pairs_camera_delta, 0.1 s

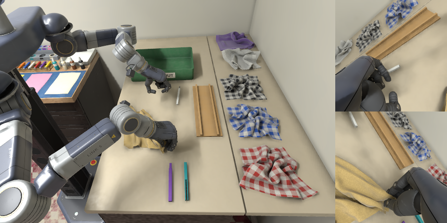R -11 115 755, 7 71 70, 87 -39 31, 0, tips 15 40 125, 22 51 126, 5 46 125, -13 47 122, -28 49 110. L -38 -81 922, 7 72 69, -100 7 3, 11, tips 17 -28 107, 18 -66 108, 6 -43 74, -10 -40 66, -22 -39 59. Base. Camera 641, -7 -72 -70

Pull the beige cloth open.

R: position x=+0 y=+0 z=+0 thumb thumb_x=+5 thumb_y=+40 thumb_z=-23 index index_x=-4 index_y=-25 index_z=-12 middle middle_x=+1 middle_y=-10 middle_z=-6 ring ring_x=+0 ring_y=+0 ring_z=+0 little little_x=+0 little_y=+1 little_z=+0 | L: position x=-20 y=+8 z=-15 rotation rx=+0.3 ry=-0.5 rz=-0.4 thumb thumb_x=+0 thumb_y=+0 thumb_z=+0 index index_x=+0 index_y=+0 index_z=+0 middle middle_x=+0 middle_y=+0 middle_z=+0 ring ring_x=+0 ring_y=+0 ring_z=+0 little little_x=+1 little_y=+0 little_z=-1
